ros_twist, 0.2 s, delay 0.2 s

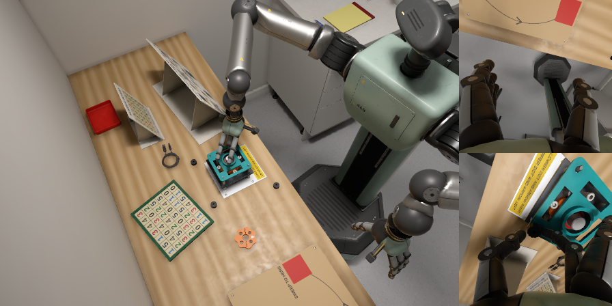R 475 -316 124, 5 2 -100, 87 48 5, 25, tips 0 -25 143, 23 103 129, 0 17 147, -23 103 129. L 439 282 277, 0 0 -100, 0 -100 0, 126, tips 0 76 145, 23 -74 147, 0 -74 147, -23 -74 147. Base. Camera 887 263 1222, -29 -43 -86, -80 60 -4

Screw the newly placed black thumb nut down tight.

right_twist: {linear: {x: -0.005, y: 0.006, z: 0.002}, angular: {x: 0.01, y: 0.00, z: 2.23}}
right_gripper: {position: 0.039}
right_thumb: {thumb_x: 0.000, thumb_y: -0.005, thumb_z: 0.000}
right_index: {index_x: 0.000, index_y: 0.000, index_z: 0.000}
right_middle: {middle_x: 0.000, middle_y: -0.008, middle_z: 0.006}
right_ring: {ring_x: 0.000, ring_y: 0.000, ring_z: 0.000}
left_twist: {linear: {x: 0.000, y: 0.000, z: 0.000}, angular: {x: 0.00, y: 0.00, z: 0.00}}
left_gripper: {position: 0.126}
left_thumb: {thumb_x: 0.000, thumb_y: 0.000, thumb_z: 0.000}
left_index: {index_x: 0.000, index_y: 0.000, index_z: 0.000}
left_middle: {middle_x: 0.000, middle_y: 0.000, middle_z: 0.000}
left_ring: {ring_x: 0.000, ring_y: 0.000, ring_z: 0.000}
cmd_vel: {linear: {x: 0.000, y: 0.000}, angular: {z: 0.00}}
